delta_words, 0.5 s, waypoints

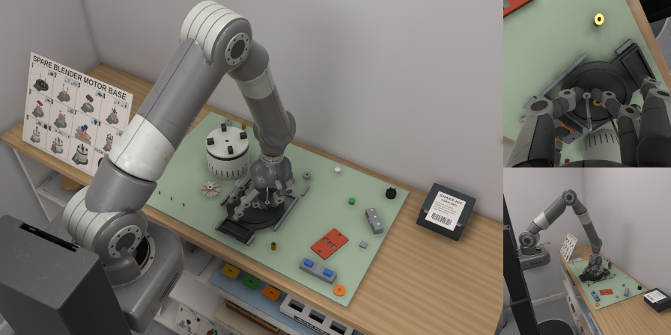R 19 1133 928, -6 100 -2, -97 -7 -25, 13, tips 0 -20 176, 30 97 176, 0 16 178, -30 97 176. Base. Camera 1197, -2 73 68, 100 2 0

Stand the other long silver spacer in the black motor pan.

R left 29 up 89 away 22 tipaway 1 open 13t500494499i500525483m500508499r500525483 B500500500
